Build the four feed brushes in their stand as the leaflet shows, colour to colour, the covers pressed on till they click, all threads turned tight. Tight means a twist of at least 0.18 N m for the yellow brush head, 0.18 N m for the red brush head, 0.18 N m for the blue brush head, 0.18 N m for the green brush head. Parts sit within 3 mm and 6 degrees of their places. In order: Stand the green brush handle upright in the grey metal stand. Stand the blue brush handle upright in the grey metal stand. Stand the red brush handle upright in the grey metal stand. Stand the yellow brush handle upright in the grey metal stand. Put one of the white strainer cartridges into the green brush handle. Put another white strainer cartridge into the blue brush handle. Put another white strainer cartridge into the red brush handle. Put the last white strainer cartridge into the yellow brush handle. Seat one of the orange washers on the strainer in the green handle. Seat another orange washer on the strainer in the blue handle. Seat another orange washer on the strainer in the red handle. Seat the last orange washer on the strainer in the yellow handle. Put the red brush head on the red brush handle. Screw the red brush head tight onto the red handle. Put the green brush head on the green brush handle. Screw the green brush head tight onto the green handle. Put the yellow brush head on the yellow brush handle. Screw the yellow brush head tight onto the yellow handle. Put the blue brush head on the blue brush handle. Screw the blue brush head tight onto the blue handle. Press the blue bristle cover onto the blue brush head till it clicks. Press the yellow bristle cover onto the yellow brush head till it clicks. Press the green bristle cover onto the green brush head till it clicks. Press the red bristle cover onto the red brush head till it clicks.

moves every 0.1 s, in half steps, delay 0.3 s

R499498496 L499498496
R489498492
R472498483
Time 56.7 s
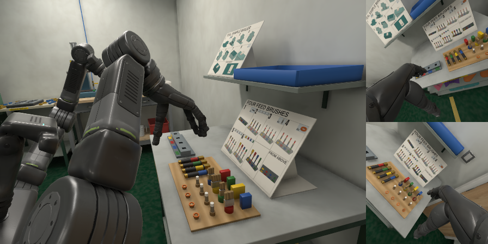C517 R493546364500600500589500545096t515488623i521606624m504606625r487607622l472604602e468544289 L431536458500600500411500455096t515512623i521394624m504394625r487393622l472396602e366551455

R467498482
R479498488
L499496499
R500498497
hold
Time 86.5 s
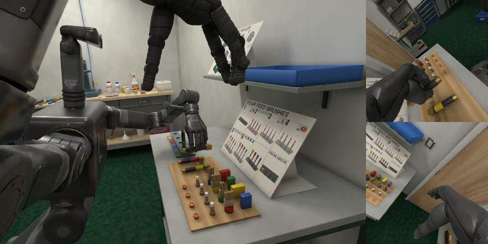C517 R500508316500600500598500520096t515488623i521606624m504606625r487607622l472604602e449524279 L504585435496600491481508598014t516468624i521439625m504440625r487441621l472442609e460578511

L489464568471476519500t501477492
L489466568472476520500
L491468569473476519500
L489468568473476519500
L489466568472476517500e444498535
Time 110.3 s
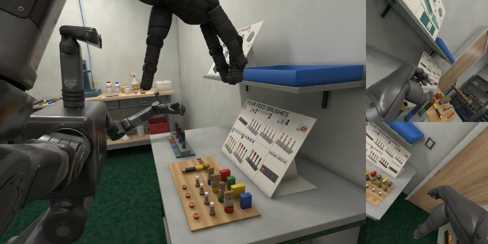C517 R500508316500600500598500520096t515488623i521606624m504606625r487607622l472604602e449524278 L488565522512510401402520490024t515472624i521433625m504434625r487433621l473431609e395592532

L513494429529524481500
L513492429528524480500
L513494429528524480500
L513496429529522481500
L512498431529522481500
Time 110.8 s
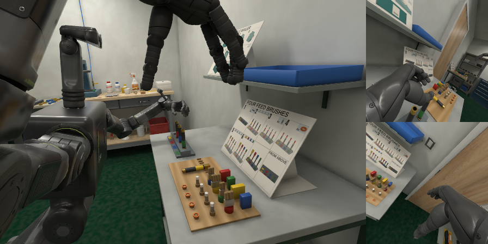C517 R500508316500600500598500520096t515488623i521606624m504606625r487607622l472604602e449524278 L491565505495534406408534517024t515473624i521433625m504434625r487433621l473431609e405590533

L512500431528524480500
L512506431528524480500
L511510432529524481500
L509516433529524481500
L508518435529524481500
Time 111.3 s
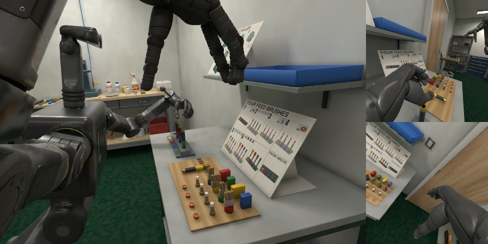C517 R500508316500600500598500520096t515488623i521606624m504606625r487607622l472604602e449524278 L494565488485558420420541544024t515473624i521433625m504434625r487433621l473431609e418589531

L509526436528524480500
L508528438529524478500e544494484
L508532438528524480500
L506532439528522480500
L508534438528524480500
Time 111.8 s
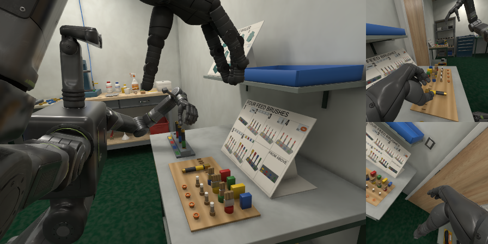C517 R500508316500600500598500520096t515488623i521606624m504606625r487607622l472604602e449524278 L497570472481578441438537569024t515473624i521433625m504434625r487433621l473431609e432588527

L506534439529524481500
L505536438529524481500
L504536439528524480500
L505536441528524480500
L505540441528524480500
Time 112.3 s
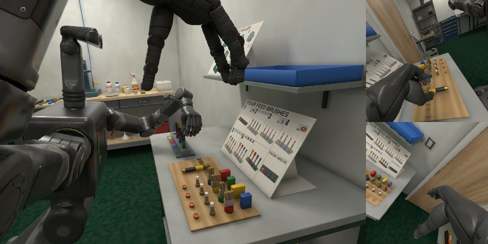C517 R500508316500600500598500520096t515488623i521606624m504606625r487607622l472604602e449524279 L500580458485593466460526588024t515473624i521433625m504434625r487433621l473431609e443587521

L504554445527522481500
L502568452522518483500
L501574470514510491500
L500566489504504496500
L499542501501502499500
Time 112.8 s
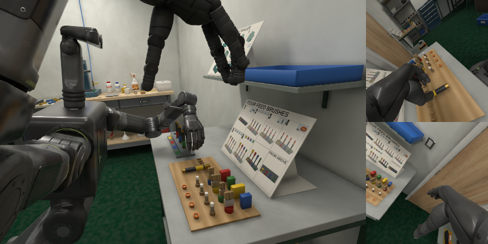C517 R500508316500600500598500520096t515488623i521606624m504606625r487607622l472604602e449524279 L502591444496600492482507598024t515473624i521433625m504434625r487433621l473431609e453587513

L497516503
hold
hold
hold
hold
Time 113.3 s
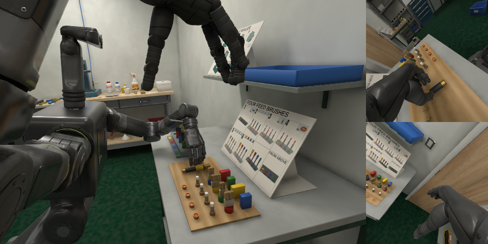C517 R500508316500600500598500520096t515488623i521606624m504606625r487607622l472604602e449524279 L503604440500600499487501599024t515473624i521433625m504434625r487433621l473431609e452591511

hold
L496498504
hold
hold
hold
L499514501
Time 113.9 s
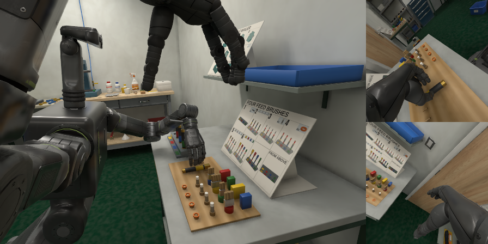C517 R500508316500600500598500520096t515488623i521606624m504606625r487607622l472604602e449524279 L502604440500600499487501599024t515473624i521433625m504434625r487433621l473431609e452591511

L499528501
L499538501
L499532501
L499526501
L499516501
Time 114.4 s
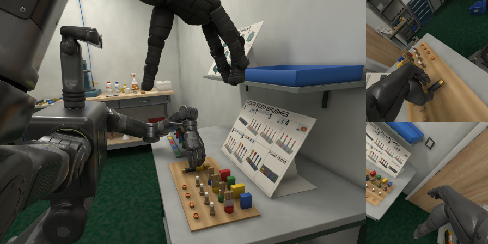C517 R500508316500600500598500520096t515488623i521606624m504606625r487607622l472604602e449524279 L502607441500600499487501599024t515473624i521433625m504434625r487433621l473431609e450593511

L499508501
L499504501
L499500501
hold
Lt500498500i500502500m500503500r500502500l500503500
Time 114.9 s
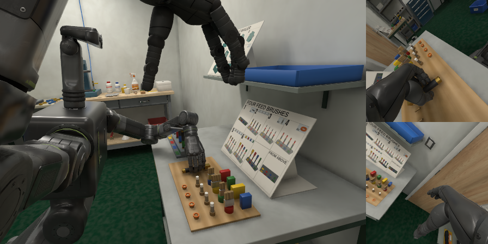C517 R500508316500600500598500520096t515488623i521606624m504606625r487607622l472604602e449524279 L502612441500600499487501599024t515473624i521433625m504434625r487433621l473431609e448595511

Lt500495500i500504500m500505500r500504500l500505500
Lm500505500r500504500
Lt500495500i500504500m500505500r500504500l500504500
Lt500500499i500504500m499500500r500504500l500504500
Lt500495498i500501499m500501499r500505500l500504500
Lt501485495i500505498m500504498
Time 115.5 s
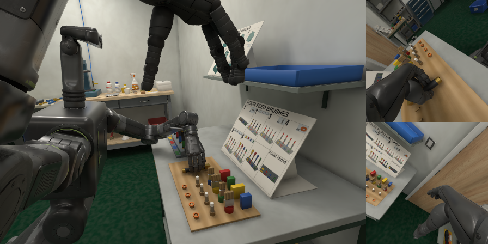C517 R500508316500600500598500520096t515488623i521606624m504606625r487607622l472604602e449524279 L502612441500600499487501599018t515470625i521436625m504438626r487437621l472436609e448595511

Lt502477493i500509497m501506498
Lt502476491i500511496m500507497r501503499
Lt502478492i499512496r501504498
Lm500508497l500501500
hold
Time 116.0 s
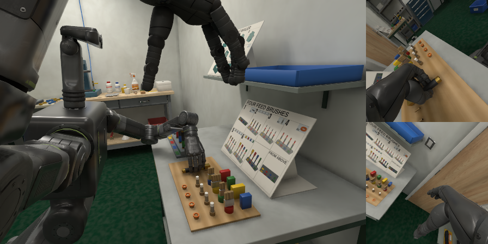C517 R500508316500600500598500520096t515488623i521606624m504606625r487607622l472604602e449524279 L502612441500600499487501599014t515467624i521437625m504438625r487440622l472440609e448595511

Lr500503499
hold
L497486503
L499462504497498500500
L497440511496496501500
L496430521492492506500
L493430535486488509500
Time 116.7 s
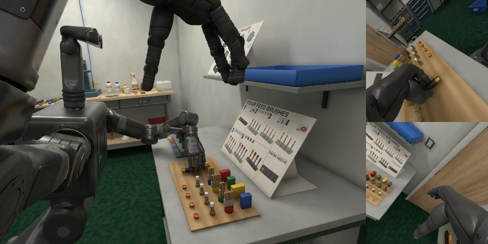C517 R500508316500600500598500520096t515488623i521606624m504606625r487607622l472604602e449524279 L502612441500600499487501599014t515467624i520437625m504439625r487440622l472441609e448595511

L492430551478482514500
L492430562475478517500
L491434567472476520500
L489434568471476519500
L488436567472476517500
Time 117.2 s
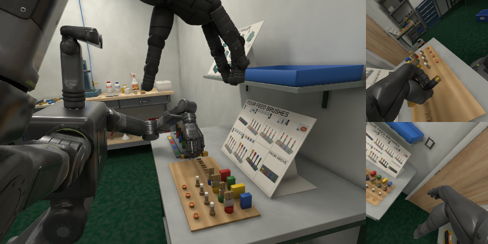C517 R500508316500600500598500520096t515488623i521606624m504606625r487607622l472604602e449524279 L501597446495599489479510597014t516467624i520437625m504439625r487441621l472441609e448590515

L489436568473476519500t500479492r500503499
L491436567473476519500
L489436568472476520500
L488438567471476519500
L488442567472476517500
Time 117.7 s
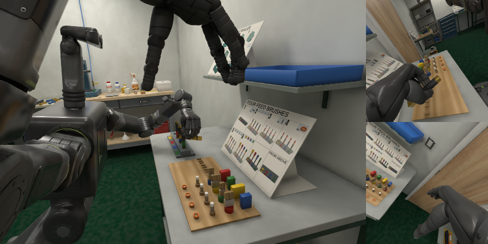C517 R500508316500600500598500520096t515488623i521606624m504606625r487607622l472604602e449524278 L498581461485592464457527586014t516467624i520437625m504439625r487441621l472441609e439587523

L488448569472476517500
L487456574472476520500
L485464575472478520500
L484474579473476519500e445492522
L484484582472476517500e441494520
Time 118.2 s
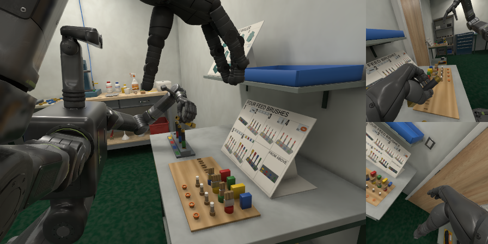C517 R500508316500600500598500520096t515488623i521606624m504606625r487607622l472604602e449524278 L496566477483577439436538567014t516467624i520437625m504439625r487441621l472441609e430585530

L484492588472476517500e439496516
L483498589472478517500e446498512
L483502589473478519500t499479492i500512496r501503499
L483504589472476520500
L483504589472476520500
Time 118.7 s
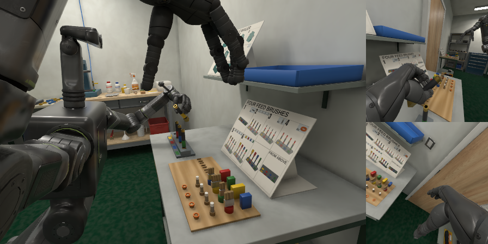C517 R500508316500600500598500520096t515488623i521606624m504606625r487607622l472604602e449524278 L492559496486558419419540542014t516467624i520437625m504439625r487441621l472441609e416584534

L481504591472476517500
L480504589472478517500
L481502588473476519500
L481502588473476519500e480504500
L481502588473476519500e486506497
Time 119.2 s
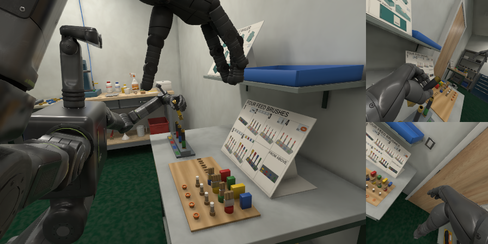C517 R500508316500600500598500520096t515488623i521606624m504606625r487607622l472604602e449524278 L488559517497535406407534516014t515467624i521437625m504439625r488441621l472441609e405583536

L481508585471478519500e487504499
L483512584472478517500e486498500
L485532572476480516500e497516494
L489558548485486510500
L495586523492494506500
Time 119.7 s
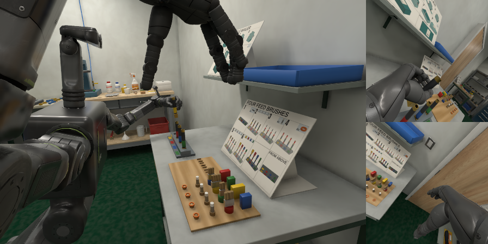C517 R500508317500600500598500520096t515488623i521606624m504606625r487607622l472604602e449524278 L484560539513513402403520490014t515467624i521437625m504439625r488441621l472441609e399584536

L500594506
L501588499
L501576499
L499552499
L500526500
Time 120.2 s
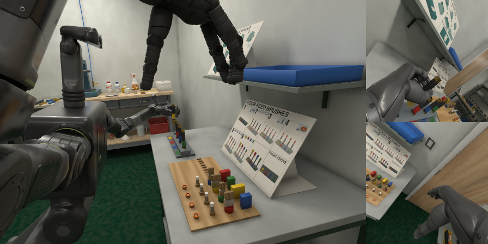C517 R500508317500600500598500520096t515488623i521606624m504606625r487607622l472604602e449524278 L482575550523501403403510478014t515467624i521437625m504439625r488441621l472441609e399590533

hold
hold
L500496497
hold
hold
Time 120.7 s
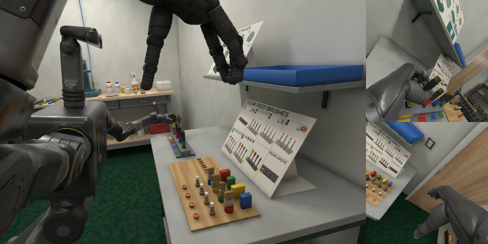C517 R500508317500600500598500520096t515488623i521606624m504606625r487607622l472604602e449524278 L482586550522501403403510478014t515467624i521437625m504439625r488441621l472441609e401594531

Lt498479492
hold
L501498499
hold
hold
L500498497
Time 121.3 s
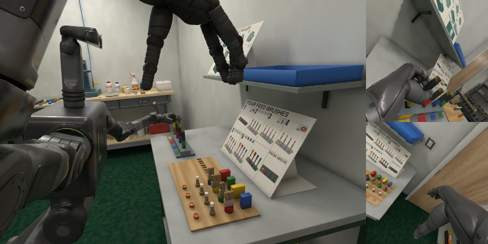C517 R500508317500600500598500520096t515488623i521606624m504606625r487607622l472604602e449524278 L482586550522502403403510478014t515467624i521437625m504439625r488441621l472441609e401594531

hold
hold
L506500494507500510500
L513504490514500520500t499480493m501508496r500504498
L517504486519500527500
L515506487517500525500
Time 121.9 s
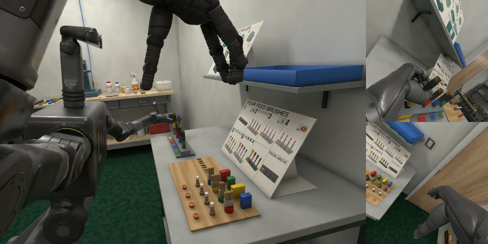C517 R500508317500600500598500520096t515488623i521606624m504606625r487607622l472604602e449524278 L482586550522502403403510478014t515467624i521437625m504439625r488441621l472441609e401594531

L511504491511498517500
L506506497
L506504497
L507502496500500497500
L501502499496500490500
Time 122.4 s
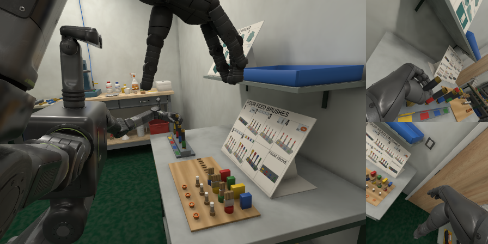C517 R500508316500600500598500520096t515488623i521606624m504606625r487607622l472604602e449524278 L485588547521517404403495478014t515468624i521438625m504440625r487441621l472441609e399589533

L492506503490500485500
L487506507487500482500
L487506507489500483500
L487504507490500485500
L489504506490500485500
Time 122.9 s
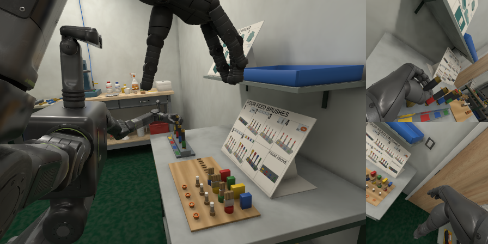C517 R500508316500600500598500520096t515488623i521606624m504606625r487607622l472604602e449524278 L485590547522512403403501478014t515468624i521438625m504440625r487442621l472441609e400592532

L493502504
hold
L499498499
hold
hold
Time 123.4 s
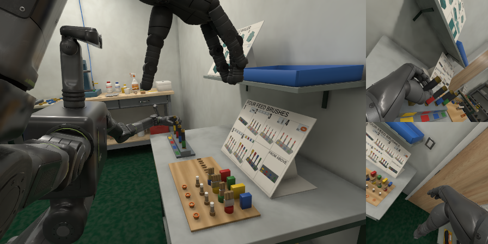C517 R500508317500600500598500520096t515488623i521606624m504606625r487607622l472604602e449524278 L483591549523502403403510477014t515468624i521438625m504440625r487442621l472441609e402596529

L500504500499500499500
L499512501
L499518501500500497500t500478492m500507497r501502499
L497518500500500497500t500484495i500508498m500505498
L499512499t500494498i500503499m500502499r500501500
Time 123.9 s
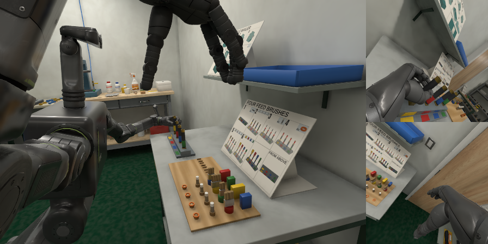C517 R500508316500600500598500520096t515488623i521606624m504606625r487607622l472604602e449524278 L482591549523502403403511477014t515468624i521438625m504440625r487442621l472441609e402596529

Lt500501500i500499500m501500500r499500500l500499500
Lt500501500i500499500m500499500r499499500l500498500
Lt499501500i500498500m500498500r500498500l500497500
Lt499502500i500498500m500497500r500497500l500497500
Lt499504500i500497500m500497500r500496500l500497500
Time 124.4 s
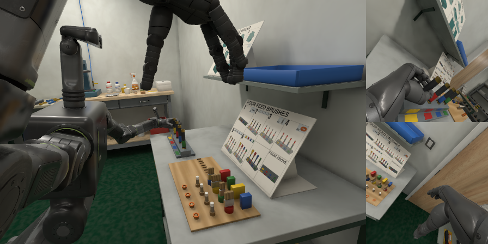C517 R500508316500600500598500520096t515488623i521606624m504606625r487607622l472604602e449524278 L482595549523501403403512477017t515470624i521437625m504439625r487441621l472441609e403597529

Lt500504500m500497500r500496500l500496500
L500498500t500502500m500497500r500495500l500493500
hold
Lr500498501
hold
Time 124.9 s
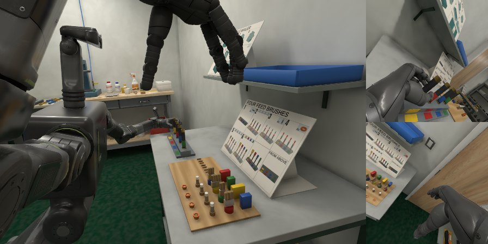C517 R500508316500600500598500520096t515488623i521606624m504606625r487607622l472604602e449524278 L482595549523501403403512477025t514474624i521433625m504434625r487436621l472435609e403597529

hold
L499480501
L499460504e492482511
L499442507e490476516
L499440507
L499444507
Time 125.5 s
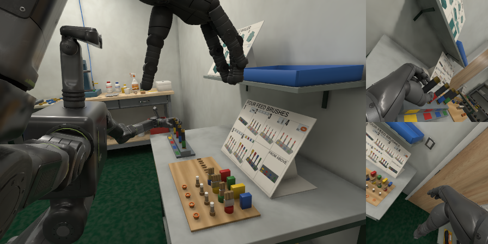C517 R500508317500600500598500520096t515488623i521606624m504606625r487607622l472604602e449524278 L482593550523501403403512477026t514474624i521433625m504433625r487433622l472431609e403597529

L500452506
L500472503
hold
hold
hold
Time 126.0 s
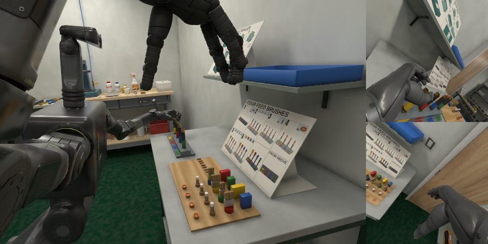C517 R500508316500600500598500520096t515488623i521606624m504606625r487607622l472604602e449524278 L482580551523501403403512477026t514474624i521433625m504433625r487433622l472431609e401592532

R499492499 L499492499e506500497
R496478499e497482500 L499476499e520498488
R494460497e497464500 L499456499e531484483
R494448497500500497500e499452501 L499444499e535470481
R499444499e500448503 L499442499e531460483
R503450500500500500500e503452503 L500452497e530458484
